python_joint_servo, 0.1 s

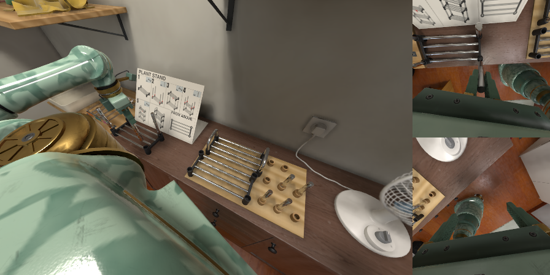R joints 46 70 -25 132 149 -147 122, 341 -334 1052, 0 1 -100, -18 -98 0, 110. L joints 103 129 -91 124 125 -109 31, 192 553 1023, 9 -1 -100, 1 -100 1, 15. Torso joints 346. Base. Head 46 49. Camera 117 56 1379, 46 47 -75, 72 -70 0
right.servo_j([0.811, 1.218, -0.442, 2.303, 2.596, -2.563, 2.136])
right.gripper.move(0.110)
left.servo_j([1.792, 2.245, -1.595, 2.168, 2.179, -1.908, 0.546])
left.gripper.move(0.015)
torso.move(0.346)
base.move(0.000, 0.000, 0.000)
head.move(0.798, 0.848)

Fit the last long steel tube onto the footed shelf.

right.servo_j([0.825, 1.223, -0.447, 2.305, 2.606, -2.565, 2.140])
left.servo_j([1.807, 2.252, -1.626, 2.174, 2.148, -1.892, 0.535])
left.gripper.move(0.000)
torso.move(0.343)
